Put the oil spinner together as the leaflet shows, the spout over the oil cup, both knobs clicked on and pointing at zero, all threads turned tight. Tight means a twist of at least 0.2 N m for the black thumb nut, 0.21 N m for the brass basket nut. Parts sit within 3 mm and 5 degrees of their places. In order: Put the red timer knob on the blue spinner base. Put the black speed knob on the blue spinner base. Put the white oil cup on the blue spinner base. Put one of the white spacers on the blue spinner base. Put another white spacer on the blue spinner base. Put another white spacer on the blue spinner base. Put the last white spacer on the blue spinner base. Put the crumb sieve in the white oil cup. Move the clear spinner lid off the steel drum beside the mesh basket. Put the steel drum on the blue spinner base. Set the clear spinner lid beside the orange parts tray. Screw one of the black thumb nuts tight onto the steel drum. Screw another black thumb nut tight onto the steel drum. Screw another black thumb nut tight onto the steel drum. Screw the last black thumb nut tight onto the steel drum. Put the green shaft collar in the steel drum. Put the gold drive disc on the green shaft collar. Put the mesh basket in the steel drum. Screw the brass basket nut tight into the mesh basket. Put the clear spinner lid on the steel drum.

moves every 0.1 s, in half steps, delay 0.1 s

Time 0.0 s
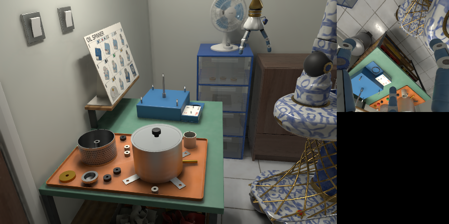C526 R596578575500600500515500401142t500418647i571541647m429541647e669505542

hold
R497498497t500506500i495497500m505497500
R490498493t500512500i490494500m510494500
R483500488500498500500t500511500i490494500m510494500
R474504482t500509499i491495499m509495499
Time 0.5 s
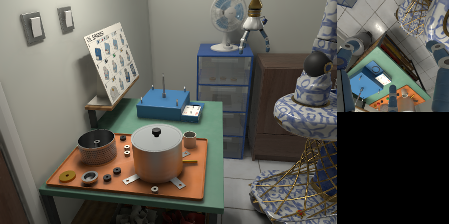C526 R594578574500600500515500401126t500429647i562535647m439535647e667505542

R467508477t500506500i491495500m509495500
R460512473499498502500t500505500i490495500m510495500
R456514467499496502500t500506500i490494500m510494500
R453518464t500507500i490494500m510494500
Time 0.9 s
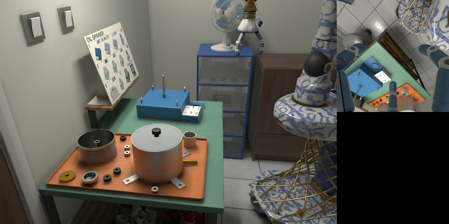C526 R586581568500600500517500401104t500436647i550529647m450529647e660504540

R451520464499496502500t500508500i490494500m510494500
R448520465t500508500i490494500m510494500
R449520463501496503500t500508500i490494500m510494500
R449522463t500508500i490494500m510494500
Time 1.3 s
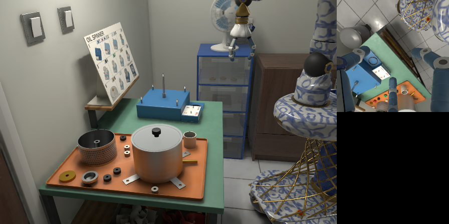C526 R575585561500600500519500402079t500446647i539522647m462522647e650503535

R451522464499496502500t500508500i489494500m511494500
R449520463t500511500i489494500m511494500
R451522464499496502500t500512500i490494500m510494500
R451522464t500512500i495497500m505497500
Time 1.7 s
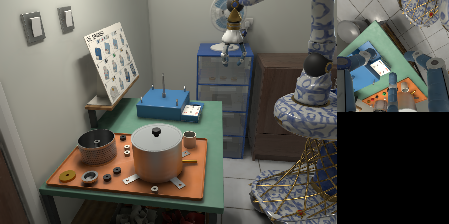C526 R564590553499600500522500402051t500459647i526515647m474515647e639505530

R451522464499498502500t500512500i497498500m503498500
R449522463499496502500t500503499i498499499m502499499
R450522466t500509497i486492494m514492494
R451522464499496502500t500503500i499500500m501500500
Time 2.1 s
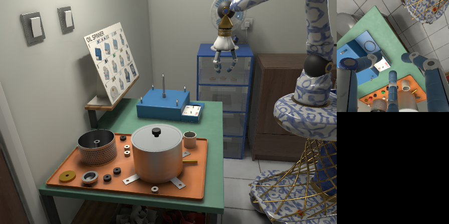C526 R553594545499600500524500403036t500469646i520512645m480512645e628507525

R451524464t500503501
R451524464499496502500t500502502
R450524466
R450522466501496504500
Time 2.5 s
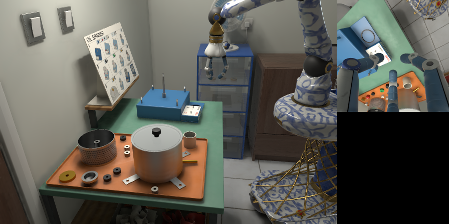C526 R542599538499600500526501403035t500473647i522513647m478513647e618512520

R451524464i501500500m499500500e460526475
R451524464499498502500e458528474
R451524464499496502500e457530478
R452524466
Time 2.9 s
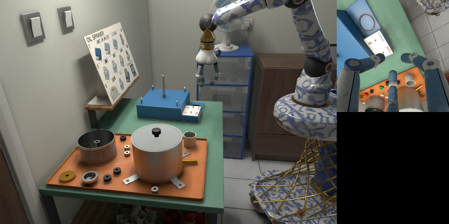C526 R531604530498600501529501404036t500474647i523513647m477513647e609518515

R454524467499498502500
R456524467499498502500
R461524471499496502500
R467520477
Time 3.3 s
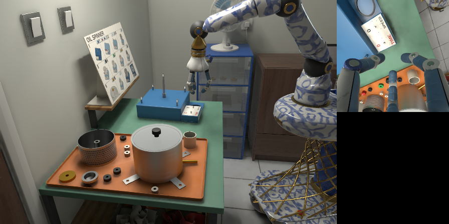C526 R522610524497600501531502405036t500474647i523513647m477513647e601525512

R476518484
R485516489
R492510493
R497504497
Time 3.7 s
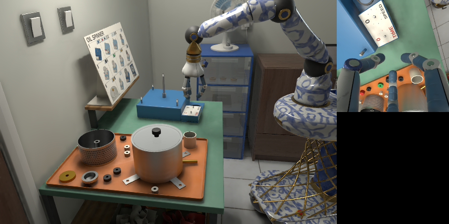C526 R518613521497600501531502405036t500474647i523513647m477513647e598528511

hold
hold
hold
B504504497
B510511492
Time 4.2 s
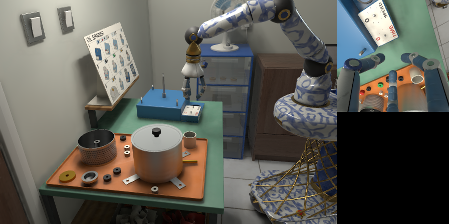C526 R518613521496600500531501405036t500474647i523513647m477513647e597528511

B517519487
B523526483
B529532479
B534537474
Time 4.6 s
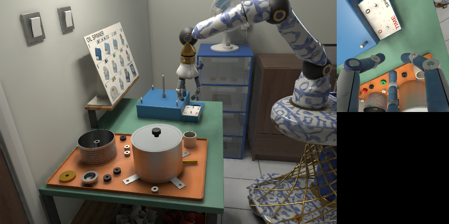C526 R510613516496600501526501403036t500474647i523513647m477513647e589528503

B538542471
B542546468
B545549467
B547550466
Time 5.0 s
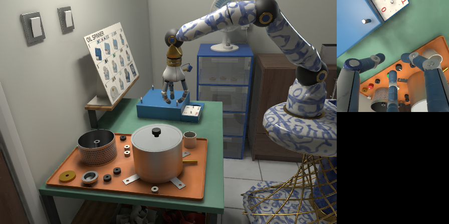C526 R494613510496600501517501401036t500474647i523513647m477513647e571528489

B547550465
B546550465
B544548467
B541545470
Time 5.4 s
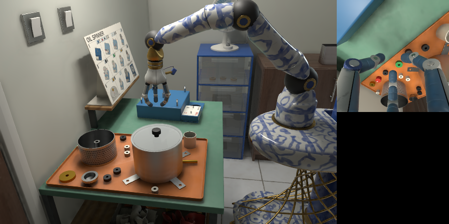C526 R476613504497600501507502400036t500474647i523513647m477513647e551528476

B538541472
B533536475
B527529480
B520523485
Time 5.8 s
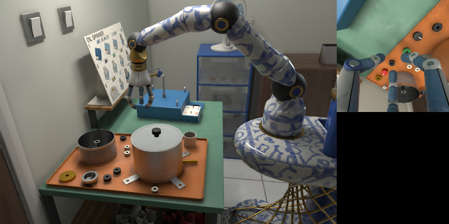C526 R462613502497600502500502400036t500474647i523513647m477513647e535528468

B514516489
B508509494
hold
hold
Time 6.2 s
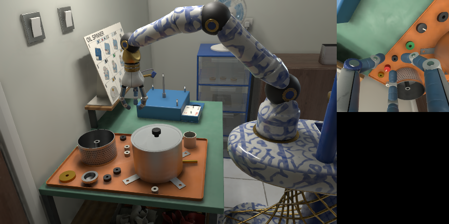C526 R458613501497600502498502400036t500474647i523513647m477513647e530528465

hold
hold
R496490499
R489484496
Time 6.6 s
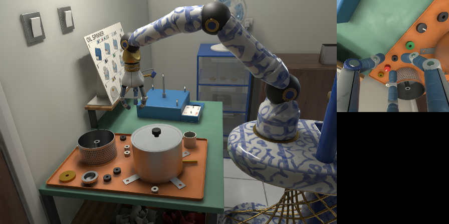C526 R458612501497600502498502400036t500474647i523513647m477513647e531528465

R469494490500498500500
R447510483500496500500
R424524476499494502500
R408532471501494503500
